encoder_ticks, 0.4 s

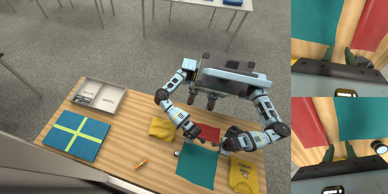R joints 130 27 -97 89 102 -88 -27, 538 -118 55, -11 1 -99, 99 -3 -11, 35. L joints 124 26 -89 88 97 -95 -28, 538 113 52, -11 1 -99, -99 2 11, 35. Torso joints 312. Base. Camera 937 -291 1136, -51 -19 -84, -32 95 -2
3531,2353,942,3061,3209,1042,1739,35,3464,2342,1032,3050,3147,973,1724,35,312,0,0,2048

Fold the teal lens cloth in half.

3532,2352,942,3056,3204,1043,1737,39,3465,2339,1033,3043,3142,973,1714,40,312,0,0,2048
